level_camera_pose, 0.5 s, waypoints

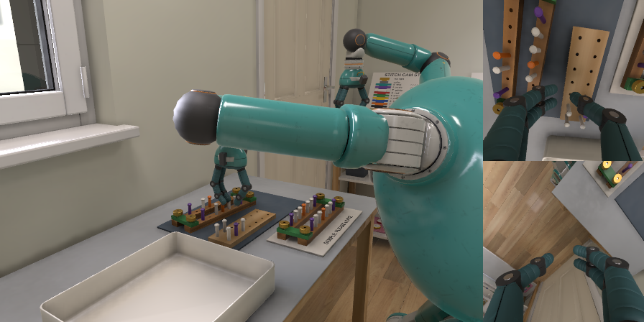R 363 193 1261, 1 100 0, -97 1 -23, 29, tips 0 -24 145, 12 23 147, -12 23 147. L -34 360 933, -1 100 0, 86 1 -51, 18, tips 0 18 145, 12 -17 147, -12 -17 147. Base. Camera 445, -1 27 96, 100 2 0
R591548565501600500403501477029t500500500i500500500m500500500 L491590483499600500586501449018t500500500i500500500m500500500 B500500500

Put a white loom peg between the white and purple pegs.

R591548565501600500403501477030t500501500 L500593471500600499586500449019t500501500
